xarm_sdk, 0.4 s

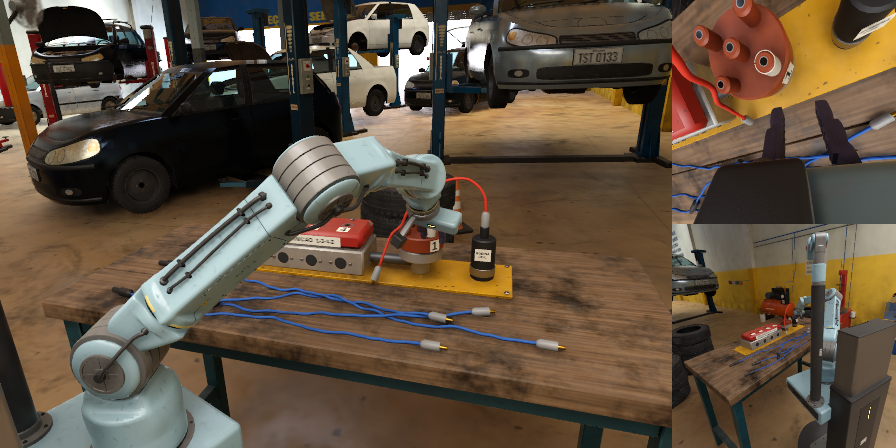R 686 -186 144, 52 19 -83, 15 -98 -13, 32. Base. Camera -201 -666 529, 72 61 -33, 63 -78 -5
arm.set_servo_cartesian([686.1, -186.3, 144.2, -171.0, -32.7, 3.9])
arm.set_gripper_position(376)
base.move(0.0, 0.0, 0.0)

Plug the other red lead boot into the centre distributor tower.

arm.set_servo_cartesian([628.6, -112.6, 101.4, -166.3, -22.9, 2.0])
arm.set_gripper_position(400)
